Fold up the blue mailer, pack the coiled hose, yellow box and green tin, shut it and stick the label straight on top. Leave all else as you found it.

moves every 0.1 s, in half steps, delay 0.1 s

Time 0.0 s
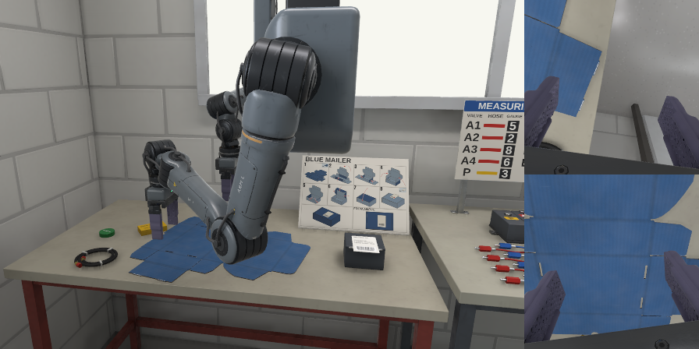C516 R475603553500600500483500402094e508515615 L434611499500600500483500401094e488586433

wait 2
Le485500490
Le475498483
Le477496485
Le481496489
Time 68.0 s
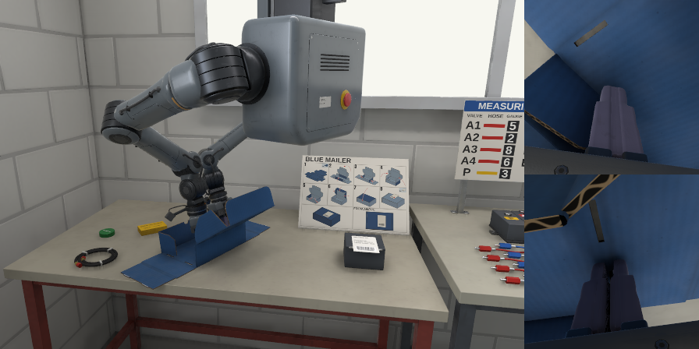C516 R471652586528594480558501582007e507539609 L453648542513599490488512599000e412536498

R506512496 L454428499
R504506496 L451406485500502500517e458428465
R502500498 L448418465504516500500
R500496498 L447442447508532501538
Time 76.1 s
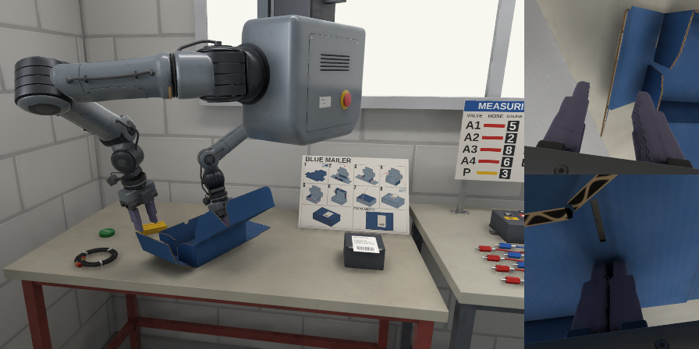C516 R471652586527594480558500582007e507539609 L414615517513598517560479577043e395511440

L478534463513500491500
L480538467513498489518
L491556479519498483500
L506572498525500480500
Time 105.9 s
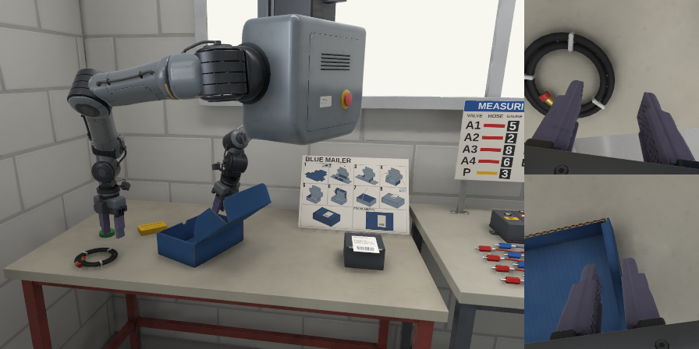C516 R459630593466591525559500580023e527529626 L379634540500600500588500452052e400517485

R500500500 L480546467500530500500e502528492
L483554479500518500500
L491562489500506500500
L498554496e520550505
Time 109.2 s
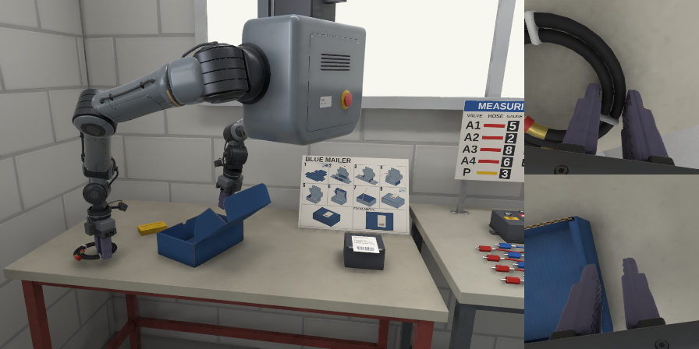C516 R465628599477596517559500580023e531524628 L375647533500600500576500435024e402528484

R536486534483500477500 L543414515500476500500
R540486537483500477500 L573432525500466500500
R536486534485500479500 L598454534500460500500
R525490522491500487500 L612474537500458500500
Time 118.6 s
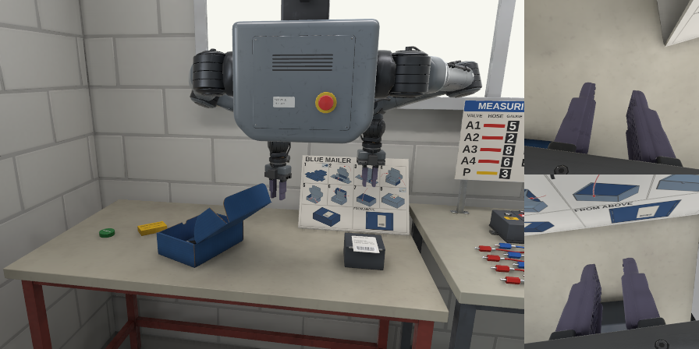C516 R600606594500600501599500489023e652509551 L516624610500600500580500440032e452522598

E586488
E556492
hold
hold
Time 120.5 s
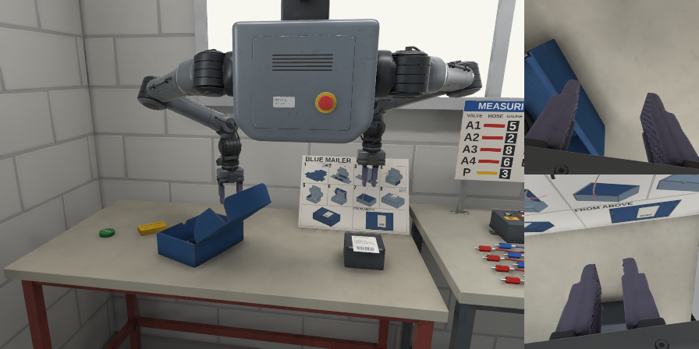C516 R600606594500600501599500489023e652509551 L468626605500600500591500542059e410521576

L388506487500428500500
L386506488500430500505
L386506488498430501500
L388504487500428500506
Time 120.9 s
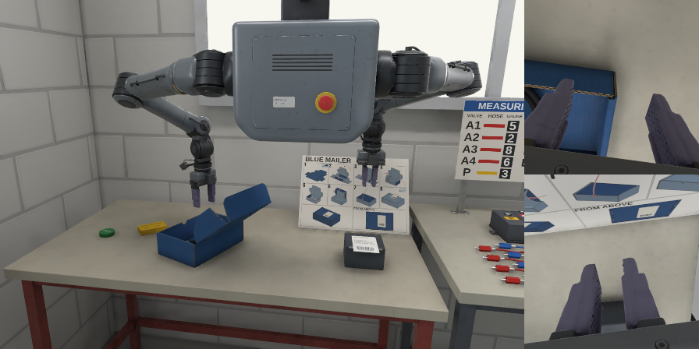C516 R600606594500600501599500489023e652509551 L442627602500600500555500584069e396518560

L389504489500430500500
L388506487500430500505
L388506487500428500500
L388506487500428500505
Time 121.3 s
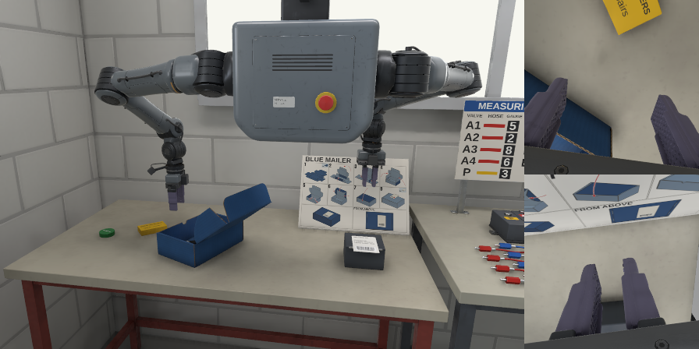C516 R600606594500600501599500489023e652509551 L417629599500600500502500600080e389514547

L387506490501430502500
L394504489500436500500
L437502493500460500500
hold
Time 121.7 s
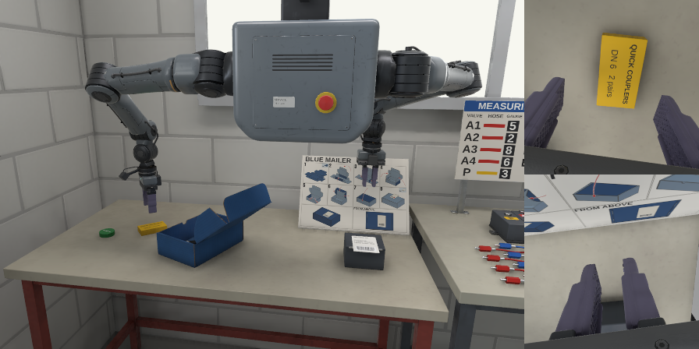C516 R600606594500600501599500489023e652509551 L392630596501600500450500587085e386512540

hold
L503500500
L503506503
L516538513500504500500
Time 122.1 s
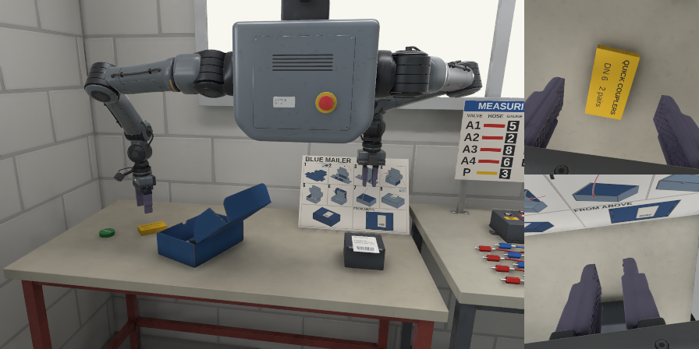C516 R600606594500600501599500489023e652509551 L390630596500600500445500584085e386512540

L531572521500506500500e522534554
L528580518500506500500e526536556
L515568511
L503552500
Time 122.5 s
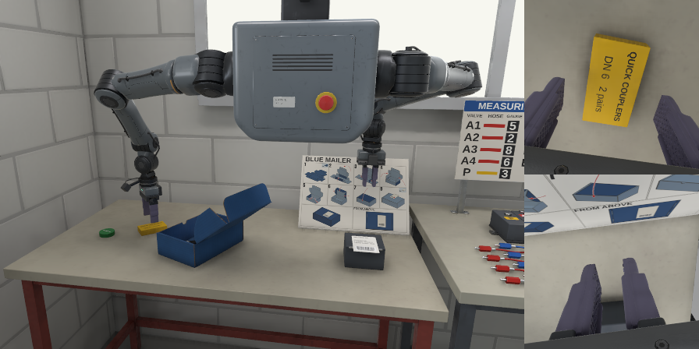C516 R600606594500600501599500489023e652510551 L395643600500600500448500586085e390518549

L500534500
L500516500
L500504500
hold
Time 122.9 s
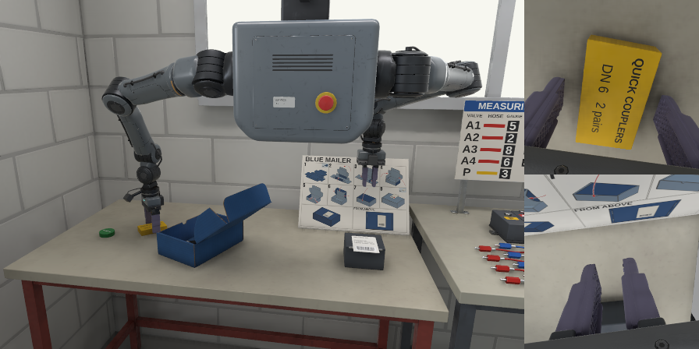C516 R600606594500600501599500489023e652510551 L395651600500600500449500586085e393523553

L500500500500500500460
L500500500500500500460
L500500500500500500460
hold
L500500500500500500460
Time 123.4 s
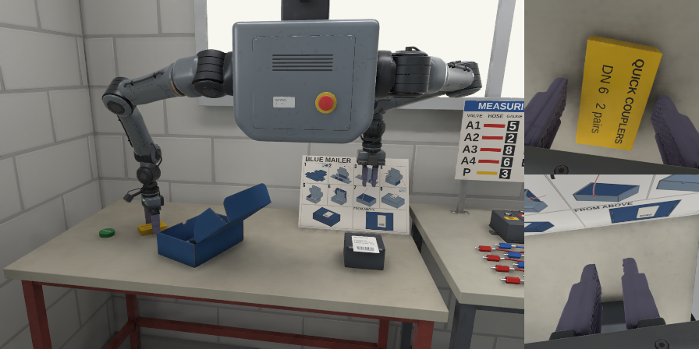C516 R600606594500600501599500489023e652510551 L395651600500600500449500586073e393523553

L500500500500500500460
L500500500500500500490
L500500500500500500490
L500500500500500500490
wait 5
L500488500
L500474500
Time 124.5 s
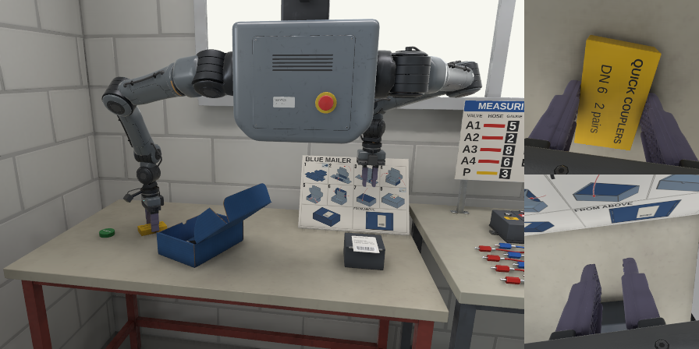C516 R600606594500600501599500489023e652510551 L395651600500600500449500586056e393523553

L498452501
L503430500500502500500
L516414494500514500500
L537412488500528500500
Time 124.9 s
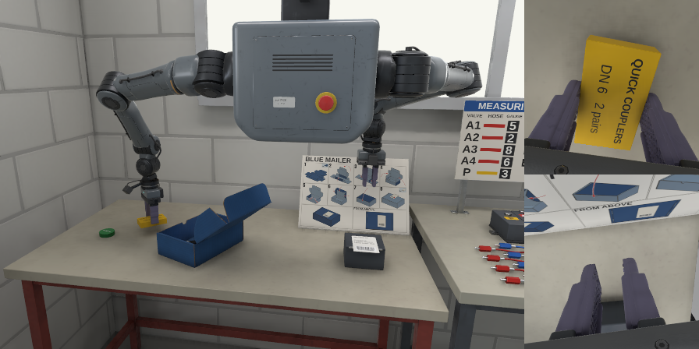C516 R600606594500600501599500489023e652510551 L395641600500600500449500586056e390517548

L563430479500540500500
L588454471499548498500
L601474465499552498500
L604488462500554500500
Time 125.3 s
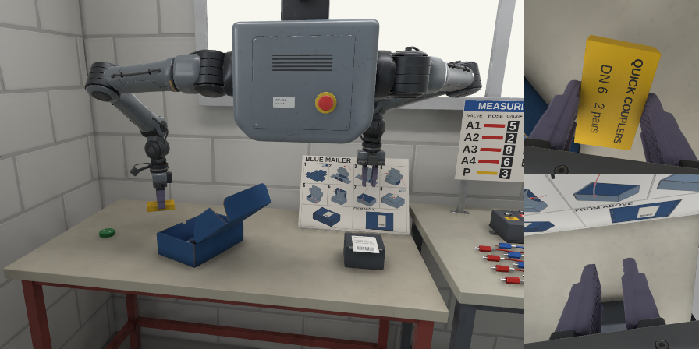C516 R600606594500600501599500489023e652510551 L408625595500600500476500597056e386511540

L604496462500552500500
L605498464500552500500
L605500464499552498500
L604500462499552498500e525520552
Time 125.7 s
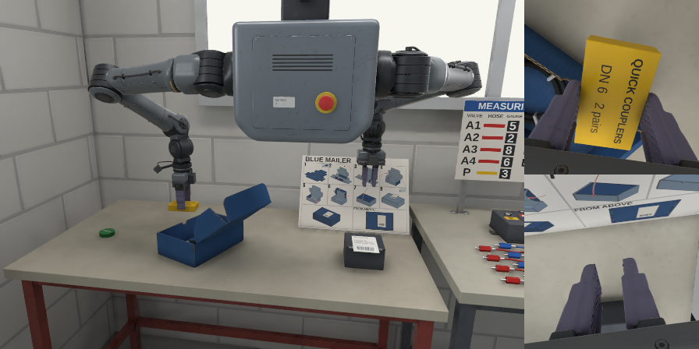C516 R600606594500600501599500489023e652510551 L432624587500600501517499599056e388513544

L604498462500552500500e530520561
L597498466500548500500e537526563
L559500477499528498500e525516539
L518498493499510498500
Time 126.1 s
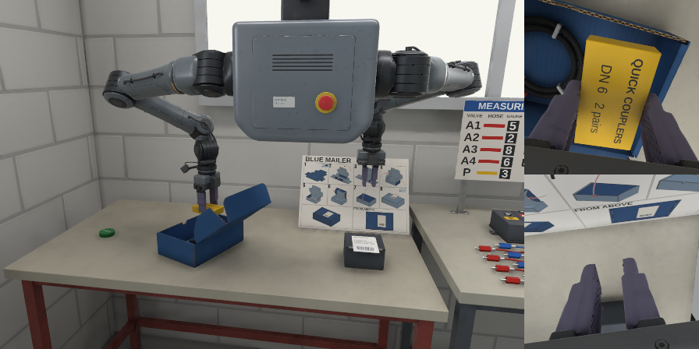C516 R600606594500600501599500489023e652509551 L455624578500600501554500584056e394518557

hold
L497498503
hold
hold
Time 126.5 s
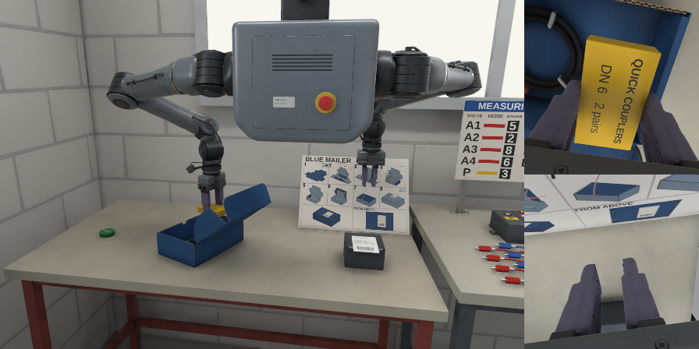C516 R600606594500600501599500489023e652510551 L457624578501600500558500582056e395519558

L498540501
L500582503
L500590500
L499580498501500502500
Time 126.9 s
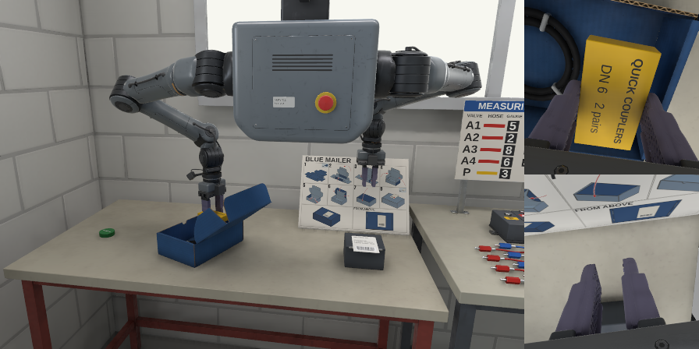C516 R600606594500600501599500489023e652510551 L457633578500600500557500582056e397523560

L497564500
L500546500
L500528500
L500516500500500500510
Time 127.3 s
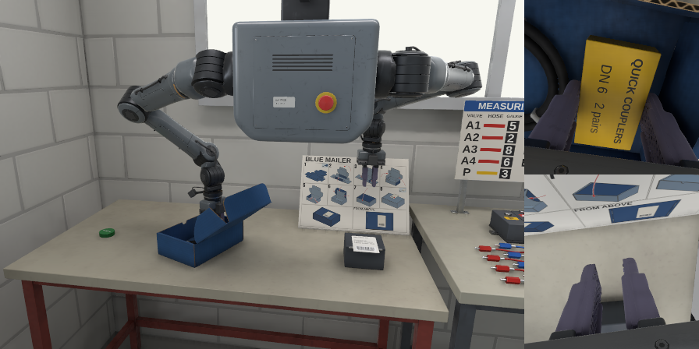C516 R600606594500600501599500489023e652510551 L457648578500600500557500582056e401530563

L500506500500500500507
hold
hold
hold
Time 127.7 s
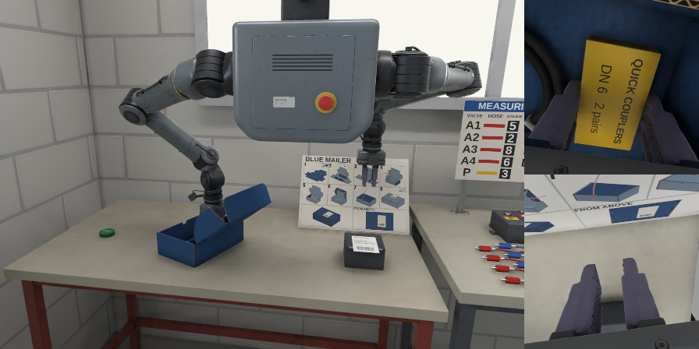C516 R600606594500600501599500489023e652510551 L457650578500600500557500582056e402531563

hold
hold
hold
L499482498
L499458498
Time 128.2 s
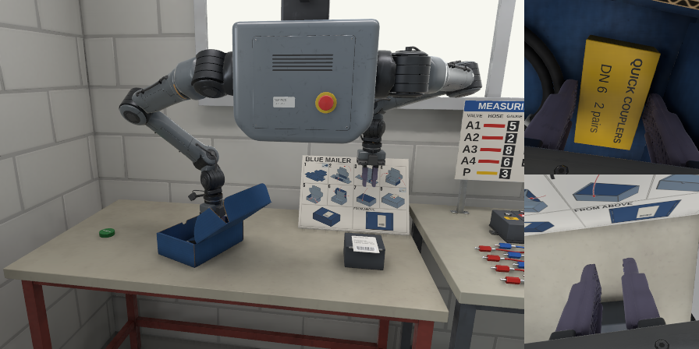C516 R600606594500600501599500489023e652510551 L457650578500600500557500582063e402531563

L498436501e484464493
L500420503
L501418502
L494428502498498501503
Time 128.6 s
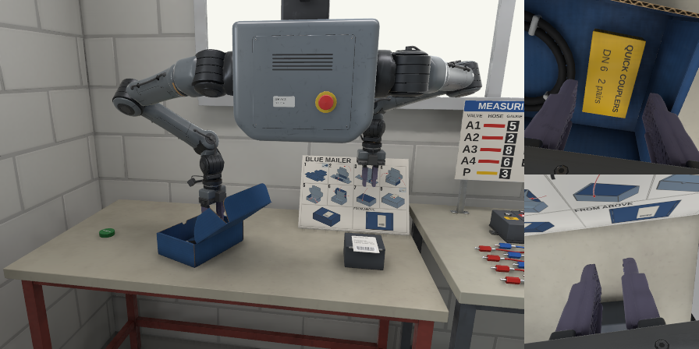C516 R600606595500600501599500489023e652509551 L457634578500600501557500582063e398524561

L462456532500484500500
L428486563499472498504
L408500571497466500500
L405500567500464500500
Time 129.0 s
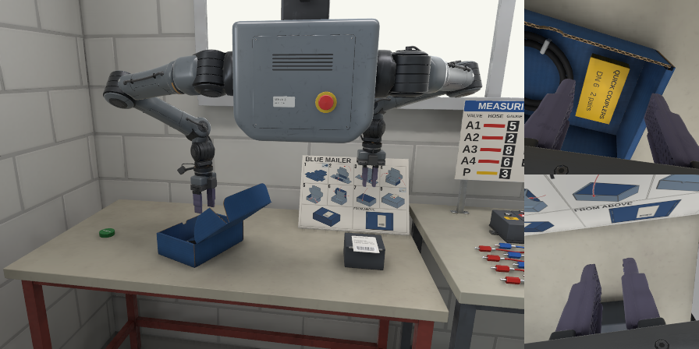C516 R600606594500600501599500489023e652509551 L446626587500600500545500589067e393518555

L399500554500464500500
L392500539501466502505
L386500525501466502500
L385500515500466500500
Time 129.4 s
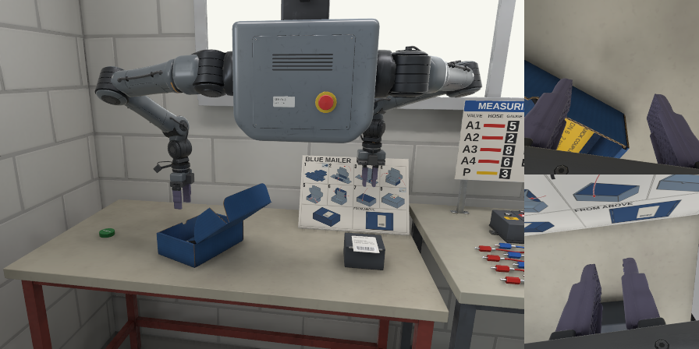C516 R600606594500600501599500489023e652509551 L423626598500600500519500598072e390515549

L384500511500466500500
L384500508501466502504
L384500508501464502500
L385500505500464500500
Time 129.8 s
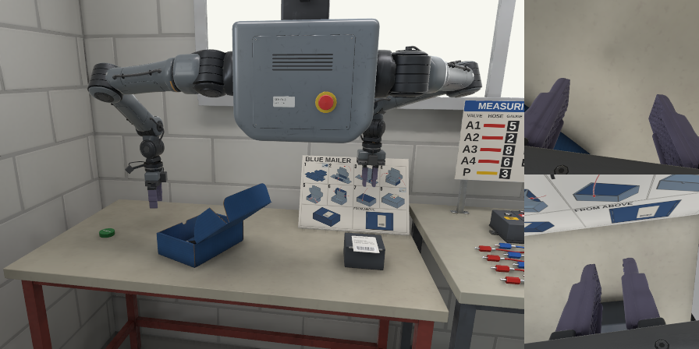C516 R600606594500600501599500489023e652509551 L397626600500600500492500600076e387512543

L385502497500466500500
L385506484500466500504
L391510466500466500500
L396512454501466502500
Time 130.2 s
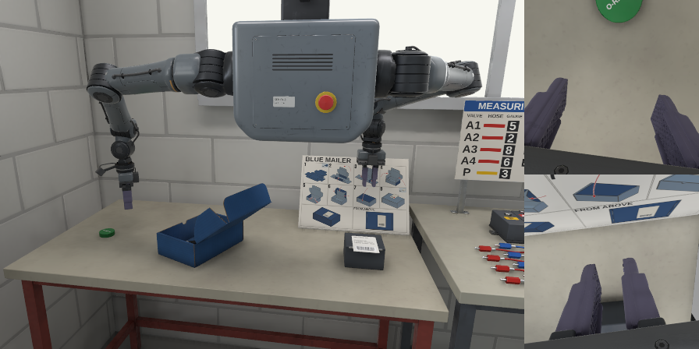C516 R600606594500600501599500489023e652509551 L371627598501600500465501594080e387512542

L400514446501464502500
L408514446501468502500
L443508467500482500500
L483504489498494501503
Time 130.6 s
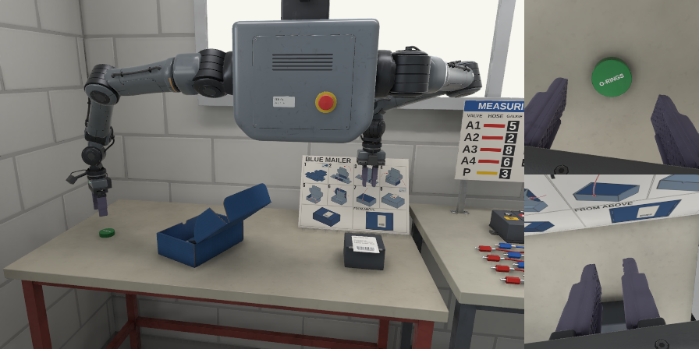C516 R600606594500600501599500489023e652509551 L350630587500600500443500582080e386513540

hold
hold
hold
hold
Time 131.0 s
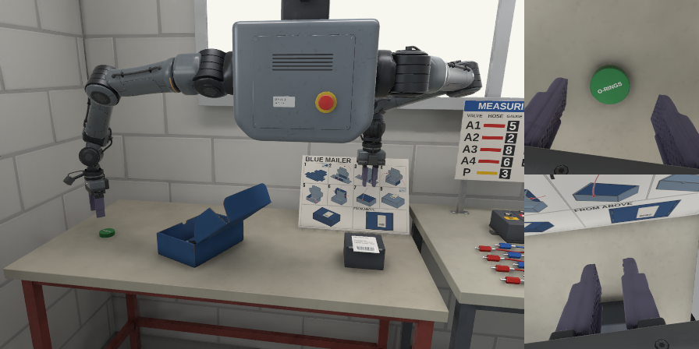C516 R600606594500600501599500489023e652509551 L349631586500600500442500582080e387514540

hold
hold
hold
hold
L515538511
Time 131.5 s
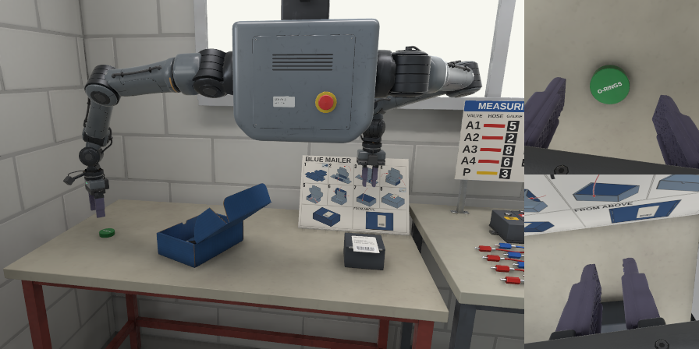C516 R600606594500600501599500489023e652509551 L349631587500600500442500582083e387514540

L528576524
L528584521
L513570510
L501550502
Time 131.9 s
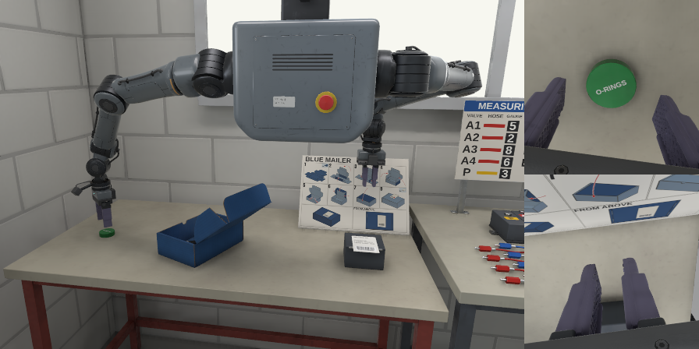C516 R600606594500600501599500489023e652509551 L353641590500600500443500582083e390523547

L500534500
L501518502
hold
hold
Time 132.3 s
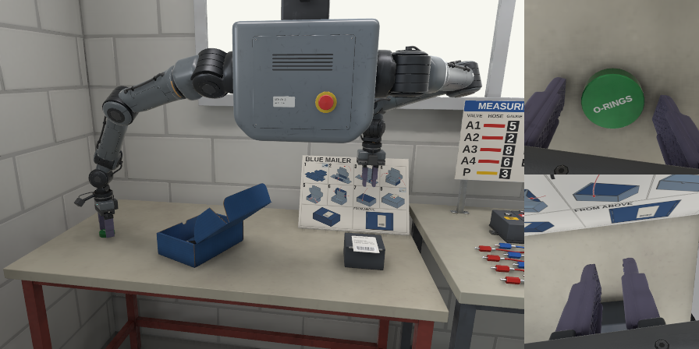C516 R600606594500600501599500489023e652509551 L354652590500600500442500582083e394529551

L497498500502500499460
L500500500502500499460
L500500500500500500460
L500500500
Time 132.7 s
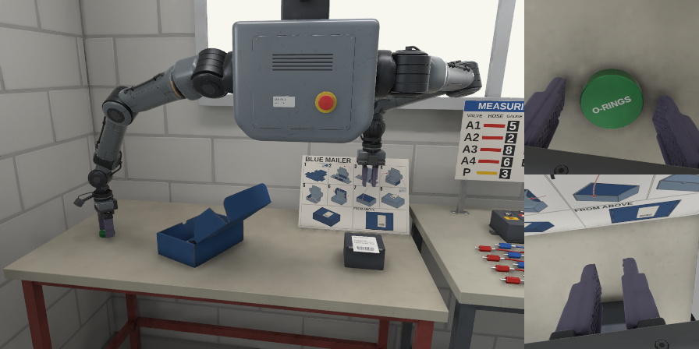C516 R600606594500600501599500489023e652509551 L354652590500600500442500582083e394529550

hold
L500500500500500500460
L500500500500500500460
L500500500500500500490
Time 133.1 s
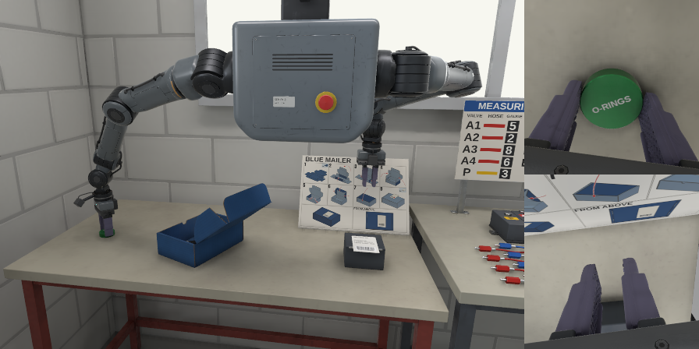C516 R600606594500600501599500489023e652509551 L354652590500600500442500582055e394529551

L500500500500500500490
L500500500500500500490
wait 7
L500488500
L500474500
L500452500
L500440500
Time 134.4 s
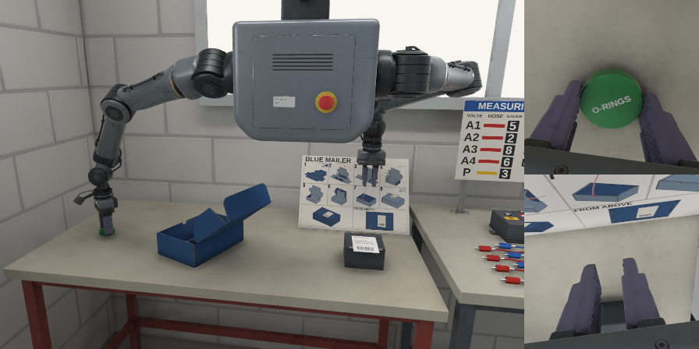C516 R600606594500600501599500489023e652509551 L354649591500600500442500582055e392527549

L500458500
hold
L502500499
L500500500
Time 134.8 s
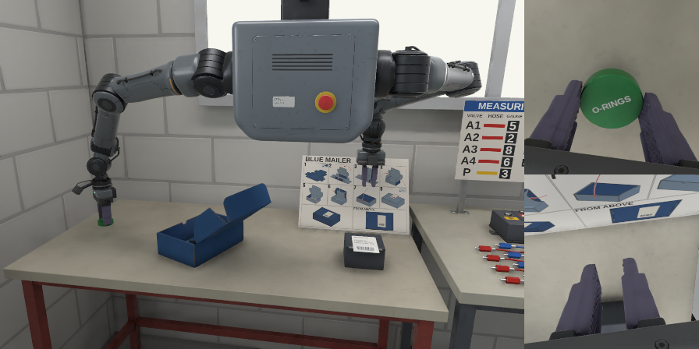C516 R600606594500600501599500489023e652509551 L354640590500600500443500582055e389520545

hold
hold
B498499500
B491495500
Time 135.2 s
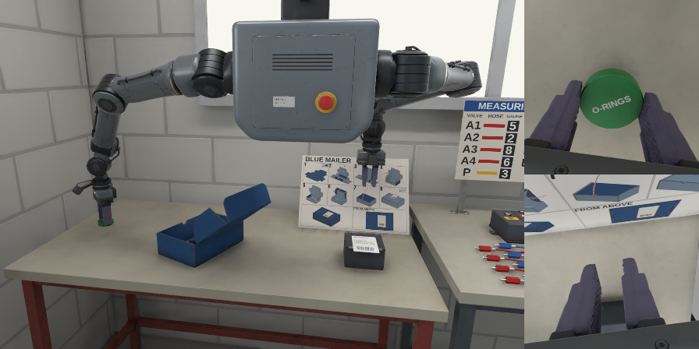C516 R600606594500600501599500489023e652509551 L354640590500600500442500582055e389520546

B480489501
B470484501
B462480500
B455476500
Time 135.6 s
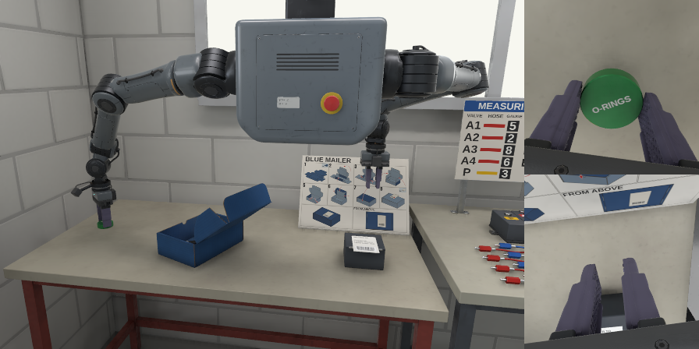C516 R602606589500600501599500489023e655509543 L356640584500600500442500582055e392520537

B449473501
B446471501
B444470501
B445470501
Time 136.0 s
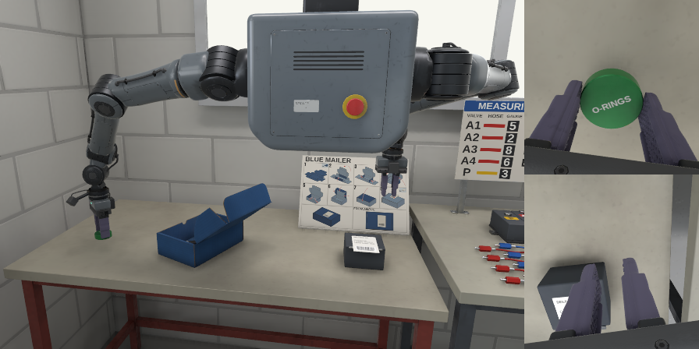C516 R610606562500600501599500489023e662509519 L364640557500600500442500582055e400520513

B447471501
B451474500
B456477500
B464481500
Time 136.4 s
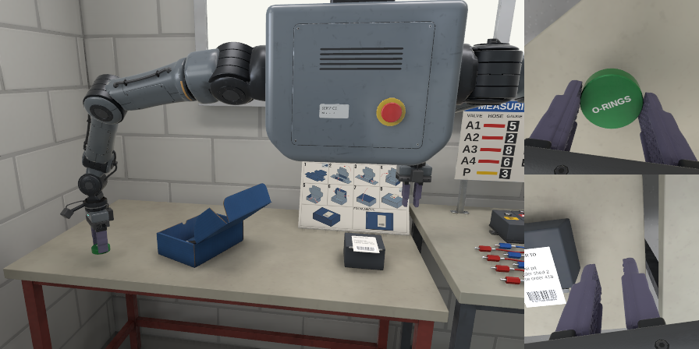C516 R619606536500600501599500489023e671509494 L373641531500600500442500581055e408520487

B473485501
B482490501
B492496500
hold
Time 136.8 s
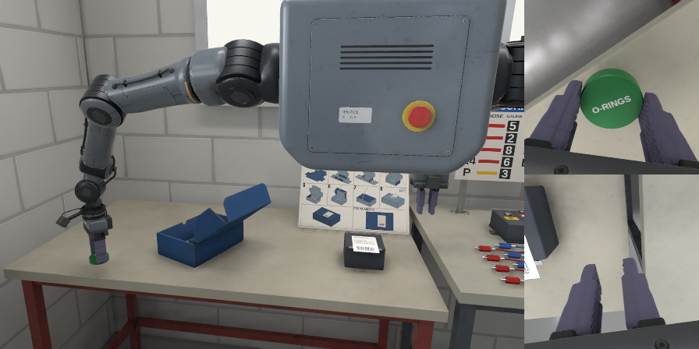C516 R623606522500600501599500490023e676509480 L377641517500600500442500581055e413520472

hold
hold
hold
hold
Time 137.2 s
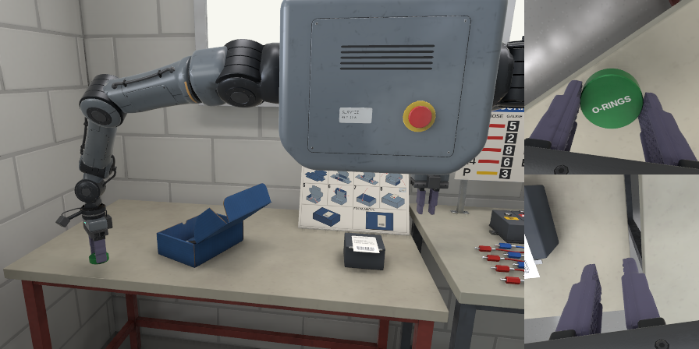C516 R623606523500600501599500489023e675509480 L377640517500600500442500581055e413520472

hold
L521458513500522500500
L546420527500548500500
L570424544500564500500
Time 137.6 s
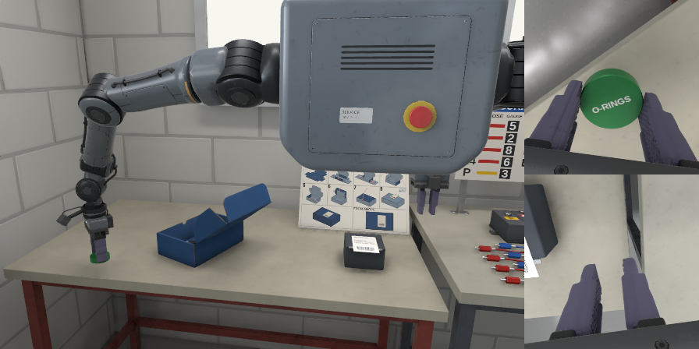C516 R623606522500600501599500489023e676509480 L380637518500600500448500585055e412518471

L594452554499574498500
L611476562500580500500
L610490564500582500500
L608496564500580500500
